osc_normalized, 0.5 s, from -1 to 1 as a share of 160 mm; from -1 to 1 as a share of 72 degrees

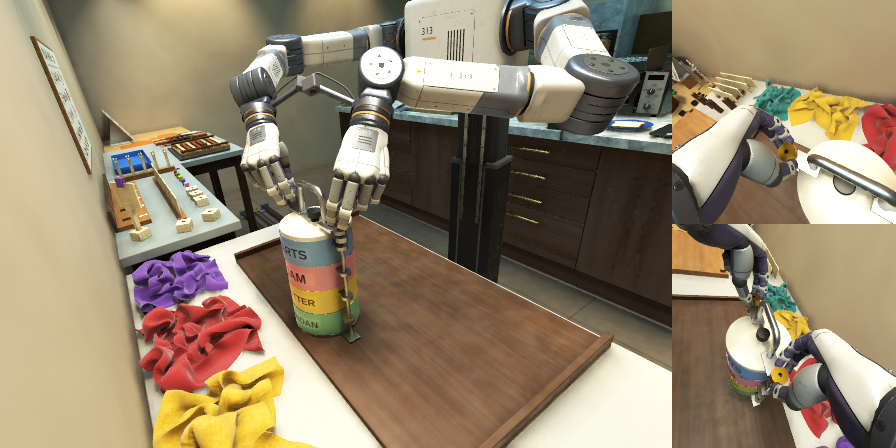R 668 12 253, -18 20 -96, 76 65 -1, 19, tips 15 30 124, 24 64 125, 6 63 125, -10 43 55, -22 42 51. L 692 177 260, 18 -21 -96, -76 -65 0, 19, tips 15 -29 124, 24 -62 125, 6 -63 125, -10 -42 56, -22 -42 51. Base. Camera 1019 556 488, -58 -69 -43, -73 68 -10

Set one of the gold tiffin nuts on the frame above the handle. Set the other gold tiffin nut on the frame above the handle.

[0.000, 0.000, 0.000, 0.000, 0.000, 0.000, 0.90, 0.000, 0.000, 0.000, 0.000, 0.000, 0.000, 0.000, 0.000, 0.000, 0.000, 0.000, 0.000, 0.000, 0.000, 0.000, 0.001, 0.001, -0.025, 0.000, 0.000, 0.000, 0.91, 0.000, 0.000, 0.000, 0.000, 0.000, 0.000, 0.000, 0.000, 0.000, 0.000, 0.000, 0.000, 0.000, 0.000, 0.000, 0.000, 0.000, 0.000]
